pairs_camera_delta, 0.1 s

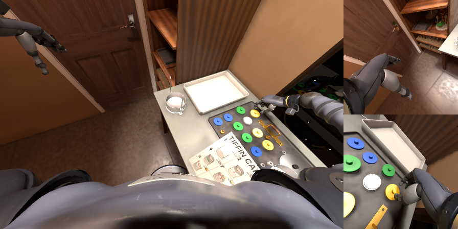R 550 -31 719, 0 50 86, -59 -70 41, 15, tips 15 26 125, 15 69 126, 7 43 74, -10 40 66, -21 39 60. L -403 -188 391, 0 51 86, 1 86 -51, 96, tips 15 12 123, 21 -106 124, 4 -106 125, -13 -107 122, -28 -104 102. Base. Camera 1485, 0 -51 -86

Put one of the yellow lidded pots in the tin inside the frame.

R: position x=+0 y=+2 z=+4 grip=-1 thumb thumb_x=+0 thumb_y=+2 thumb_z=+0 index index_x=+0 index_y=-3 index_z=+0 middle middle_x=+0 middle_y=+0 middle_z=+0 ring ring_x=+0 ring_y=+0 ring_z=+0 little little_x=+0 little_y=+0 little_z=+0 | L: position x=+0 y=+0 z=+0 | base forward=+0 left=+0 turn_left=+0.0
